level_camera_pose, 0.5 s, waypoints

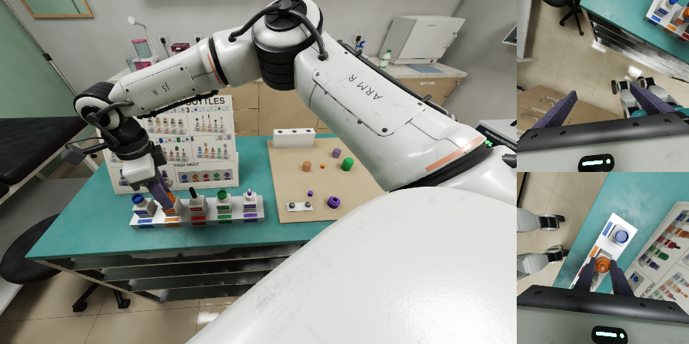R -251 388 275, 0 100 0, -45 0 89, 34. L -404 232 -52, 0 100 0, 81 0 59, 128. Base. Head -36 46. Camera 482, 0 72 69, 100 0 0
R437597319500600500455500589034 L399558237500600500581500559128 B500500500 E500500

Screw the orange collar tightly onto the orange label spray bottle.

R437597319500600500456500590047 B499500500
